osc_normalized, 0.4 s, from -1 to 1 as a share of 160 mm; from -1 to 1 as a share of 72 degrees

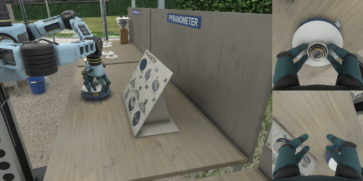R 423 -198 122, -1 0 -100, -76 64 1, 45, tips 19 -31 131, 19 30 131, -19 31 131, -19 -32 131. L 425 17 86, 0 1 -100, -76 -65 0, 56, tips 19 36 131, 19 -36 131, -19 -36 131, -19 36 131. Base. Camera 369 -1072 498, 25 88 -41, 96 -28 -3

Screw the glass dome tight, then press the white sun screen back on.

[0.000, 0.000, 0.000, 0.000, 0.000, 0.000, 0.18, 0.000, 0.000, 0.000, 0.000, 0.000, 0.000, 0.000, 0.000, 0.000, 0.000, 0.000, 0.000, 0.002, 0.000, 0.222, 0.000, 0.000, 0.000, -0.01, 0.000, 0.000, 0.000, 0.000, 0.000, 0.000, 0.000, 0.000, 0.000, 0.000, 0.000, 0.000, 0.000, 0.000, 0.000]
